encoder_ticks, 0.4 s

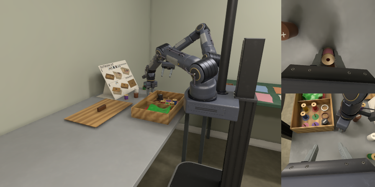R joints 54 35 31 94 -4 62 -115, 427 -322 170, 0 59 -81, 100 0 0, 60. L joints -35 90 4 45 -24 60 19, 514 -186 17, 0 1 -100, -51 -86 0, 32. Torso joints 580. Base. Camera -59 1230 510, 40 -86 -30, -91 -42 1
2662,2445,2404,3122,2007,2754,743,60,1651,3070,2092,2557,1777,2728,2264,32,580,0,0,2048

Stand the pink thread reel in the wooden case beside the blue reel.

2662,2445,2404,3123,2007,2754,743,60,1648,3048,2093,2569,1780,2738,2264,27,580,0,0,2048
